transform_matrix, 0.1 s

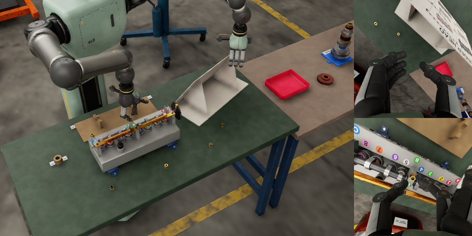R 371 -63 179, 0 1 -100, -27 96 1, 20, tips 0 -20 145, 23 103 129, 0 18 147, -23 99 132. L 559 414 317, 1 -1 -100, -60 80 -1, 28, tips 0 24 145, 23 -22 146, 0 -22 146, -23 -23 147. Base. Camera 1395 -801 1438, -49 49 -72, 71 70 0
right matrix: -0.963 -0.268 -0.003 0.371 -0.269 0.963 0.012 -0.063 0.000 0.013 -1.000 0.179; gripper: 0.020; thumb: 0.000 -0.020 0.145; index: 0.023 0.103 0.129; middle: 0.000 0.018 0.147; ring: -0.023 0.099 0.132
left matrix: -0.796 -0.605 0.010 0.559 -0.605 0.796 -0.007 0.414 -0.003 -0.012 -1.000 0.317; gripper: 0.028; thumb: 0.000 0.024 0.145; index: 0.023 -0.022 0.146; middle: 0.000 -0.022 0.146; ring: -0.023 -0.023 0.147
base: 0.000 0.000 0.000

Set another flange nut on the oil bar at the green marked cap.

right matrix: -0.963 -0.269 -0.004 0.373 -0.269 0.963 0.013 -0.062 0.000 0.013 -1.000 0.185; gripper: 0.023; thumb: 0.000 -0.022 0.145; index: 0.023 0.102 0.129; middle: 0.000 0.020 0.147; ring: -0.023 0.103 0.128
left gripper: 0.029; thumb: 0.000 0.024 0.144; middle: 0.000 -0.023 0.146
